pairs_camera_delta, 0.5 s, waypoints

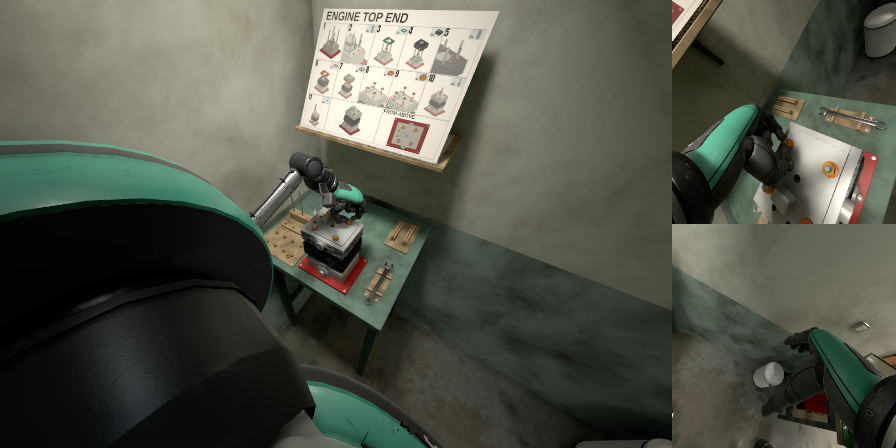R 577 178 26, 1 70 71, 68 -52 51, 96, tips 15 -12 123, 21 106 124, 4 106 125, -13 107 122, -28 104 102. L 38 -7 643, 0 70 72, -94 24 -24, 2, tips 18 -34 106, 18 -58 107, 6 -45 63, -10 -43 56, -22 -42 51. Base. Head 43 45. Camera 640, -1 -70 -71

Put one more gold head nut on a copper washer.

R: position x=+0 y=+0 z=+0 | L: position x=+3 y=+1 z=+0 rotation rx=+0.0 ry=+32.2 rz=+32.4 grip=-1 thumb thumb_x=+0 thumb_y=-6 thumb_z=-2 index index_x=+1 index_y=+7 index_z=-4 middle middle_x=+0 middle_y=+0 middle_z=+0 ring ring_x=+1 ring_y=+1 ring_z=+1 little little_x=+1 little_y=+1 little_z=+1 | base forward=-1 left=+0 turn_left=+0.0
